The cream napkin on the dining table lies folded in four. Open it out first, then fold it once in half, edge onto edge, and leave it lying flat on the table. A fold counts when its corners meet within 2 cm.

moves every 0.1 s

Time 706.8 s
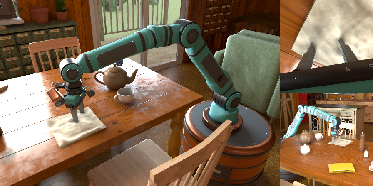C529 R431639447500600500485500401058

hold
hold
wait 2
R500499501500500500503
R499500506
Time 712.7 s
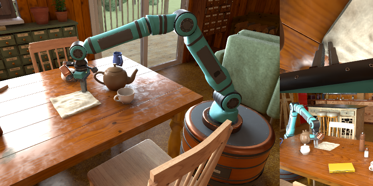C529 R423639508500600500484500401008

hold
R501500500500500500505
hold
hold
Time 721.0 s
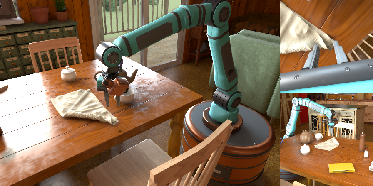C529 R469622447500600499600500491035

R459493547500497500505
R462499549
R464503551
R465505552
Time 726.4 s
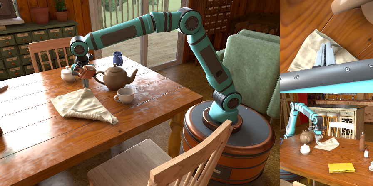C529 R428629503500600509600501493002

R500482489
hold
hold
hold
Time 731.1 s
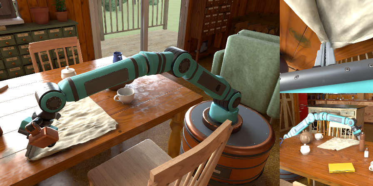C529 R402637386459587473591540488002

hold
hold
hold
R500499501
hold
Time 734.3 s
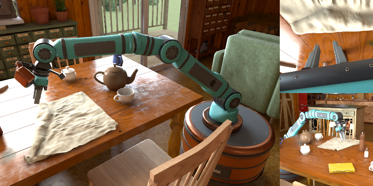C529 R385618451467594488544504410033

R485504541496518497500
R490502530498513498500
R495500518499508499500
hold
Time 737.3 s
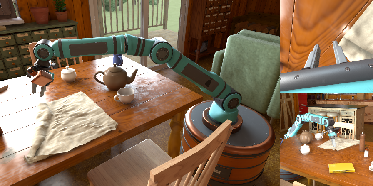C529 R373627479467594492593531479033

hold
hold
hold
hold
R501499500500497501503
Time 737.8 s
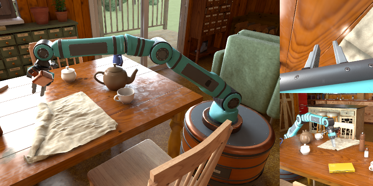C529 R373627480467594492594531484033

R500500499500493502507
R500500499500487503500
R499500499500483503506
R499500499501480503500
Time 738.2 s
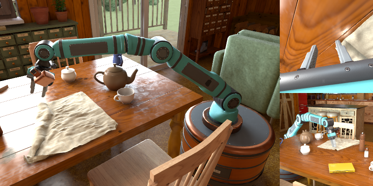C529 R372627479466593490594533492046

R499500499501479504505
R499500499501478504500
R499500499501478504506
R500501499501478504500
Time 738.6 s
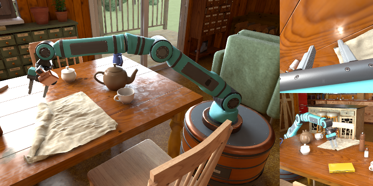C529 R372628479466592482591537517057

R500502499501478504506
R500501499500478504500
R500500498500478504505
R500501498500478504500
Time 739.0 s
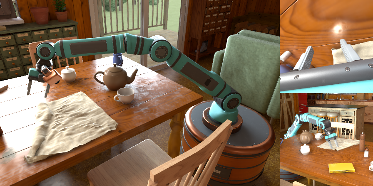C529 R371629479467591474583541539068

R500501498501479504500
R500500499501482504500
R500500499501486503500
R500499500500491502500
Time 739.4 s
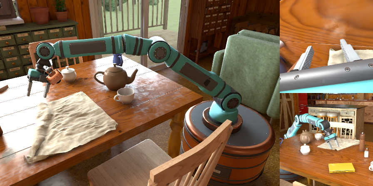C529 R371629478470590469571543556068

R501499500500495501503
hold
hold
hold
hold
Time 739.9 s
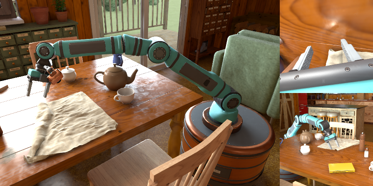C529 R371630478470590467568544559071

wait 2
R503499496502503499494
R505500493503507498484
R508500488505512496500
R511501485507515495490
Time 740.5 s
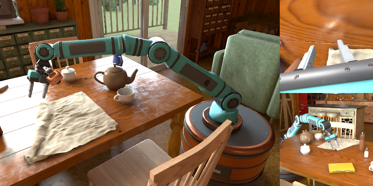C529 R372630477470591471572541556055

R513501482509518494500
R514503480509519494491
R512506482509519494500
R511509484508517494500
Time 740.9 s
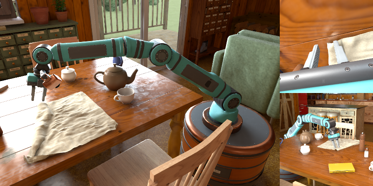C529 R375631471472595486585531543036

R507515488506512496500
R505519492
R503516496
hold
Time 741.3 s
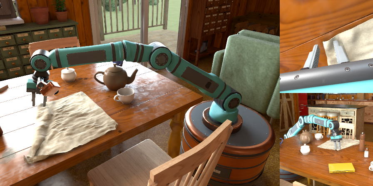C529 R377637468475597493590526535036

hold
R501501500500500500483
hold
hold
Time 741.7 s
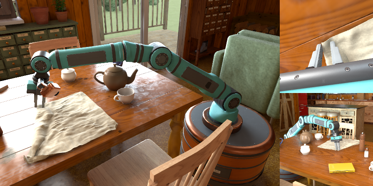C529 R377638468475597494590526535019

R501499500
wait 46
R501499500500500500491
R501499500500500500491
R501499500500500500491
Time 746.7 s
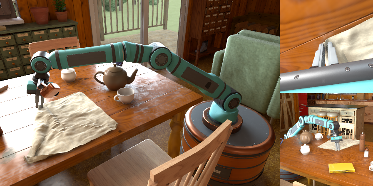C529 R377638467475597493590525535009

R501498500500500500495
R501498500500500500495
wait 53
R501498501
hold
hold
R504489501499500501500
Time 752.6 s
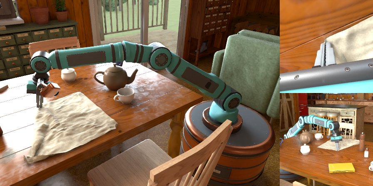C529 R377638468475597493590525535002

R507480501
R511468502498500502500
R513461502498500503500
R516458503499500502500
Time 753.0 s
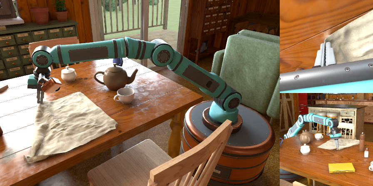C529 R379630468474596492590527535002

R518458503
R520458503501500499500
R522459504501500498500
R523458504501500498500
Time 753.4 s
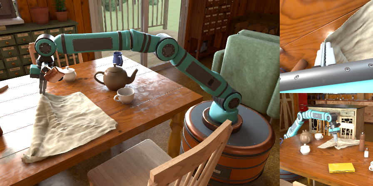C529 R385618469474596492590527535002

R524460505501500498500
R522463504501500498500
R520468504501500498500
R513479502
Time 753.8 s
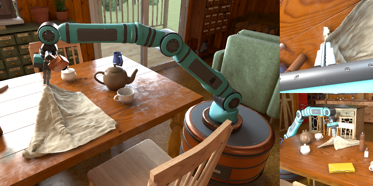C529 R391607470475597493590525535002

R508487501
hold
hold
hold
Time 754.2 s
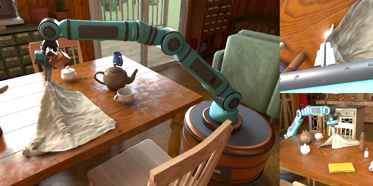C529 R393603470476597493590524535002

hold
hold
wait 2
R508504507501500498500
R515509514502500496500
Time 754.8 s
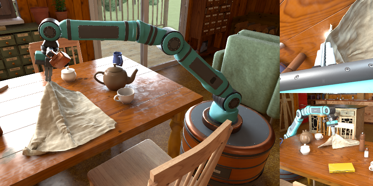C529 R394604471477597494591523536002

R521514521502499495500
R524518523502499494500
R525521523501500495500
R525525522501500496500
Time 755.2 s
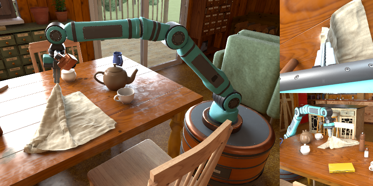C529 R401610478483598495592517536002

R523524520501500497500
R521522518501500497500
R515515512
R509508507
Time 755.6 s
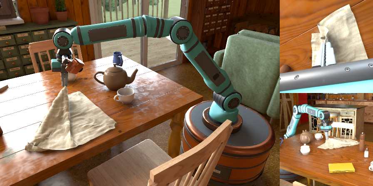C529 R407617483486599496592515537002

hold
hold
hold
hold
R504504504500500499500
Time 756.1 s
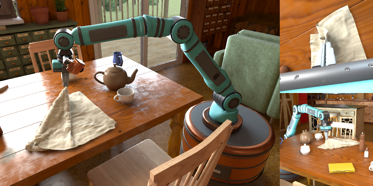C529 R408618484486599496592514536002

R508510508500500498500
R514518513501500497500
R518525516501500496500
R520529517501500496500
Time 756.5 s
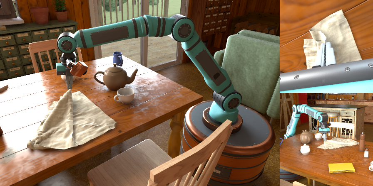C529 R412624488489599497592511536002

R520530517500500496500
R517527514500500497500
R514522511500500497524
R508514507
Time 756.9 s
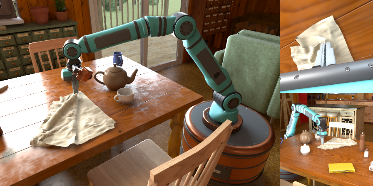C529 R416632492492600497593508537002

hold
hold
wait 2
R501497500
R500488499
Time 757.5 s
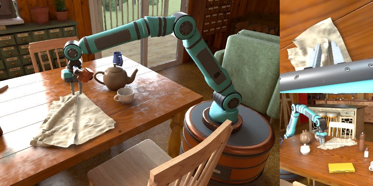C529 R417634493494600497593507537026

R499479498500501500500
R497475496500506500500
R494476494500512499503
R491481491500517498500
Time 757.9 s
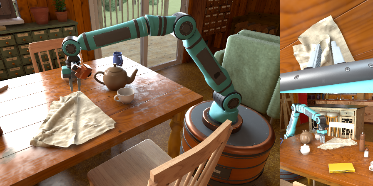C529 R416628492494600497595507532029

R489485490500521498500
R488488489501523498500
R488489488501523498500
R487490487500523498500
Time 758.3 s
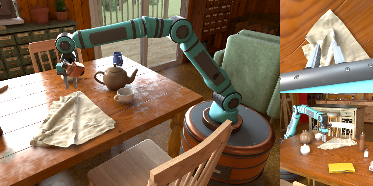C529 R412623489496600499600504508029

R487491486500524498503
R487491487500524498500
R487493487500524498500
R487495488500523498500
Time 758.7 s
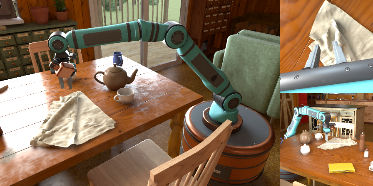C529 R408621485498600500599502485032

R488498488500523499500
R488500489500524500500
R489502489499524500500
R490502490499524501500
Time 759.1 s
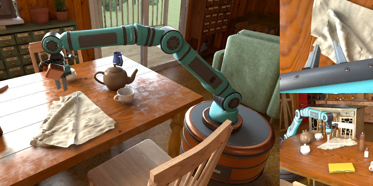C529 R403621481499600500590501457032

R490504490499524501500
R491505490499523501500
R490506490499523501500
R490507490500523501500
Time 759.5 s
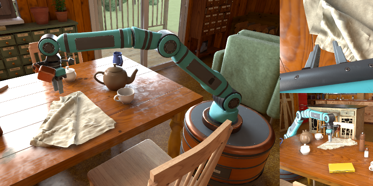C529 R400623478498600499576500435032

R490507490500524501500
R491506490500523501500
R492506491499522501500
R492505492499519501500
